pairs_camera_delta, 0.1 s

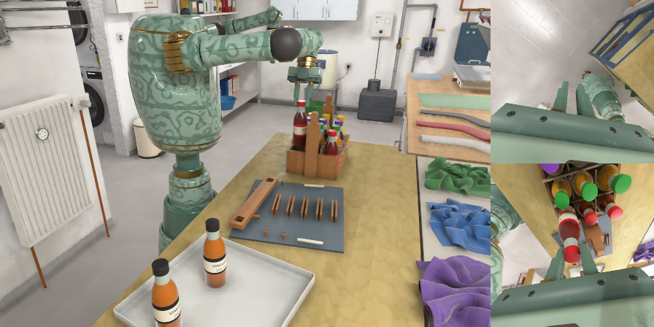R 193 -206 1208, -12 99 8, 92 14 -37, 28. L 139 -525 1790, 2 91 42, 9 42 -90, 16. Base. Camera 1440, -2 -91 -42

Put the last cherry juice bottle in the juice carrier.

R: position x=+1 y=+23 z=+11 rotation rx=+0.0 ry=-0.1 rz=+0.1 grip=-28 | L: position x=+0 y=+0 z=+0 rotation rx=-0.1 ry=+0.0 rz=+0.0 | base forward=+0 left=+0 turn_left=+0.0
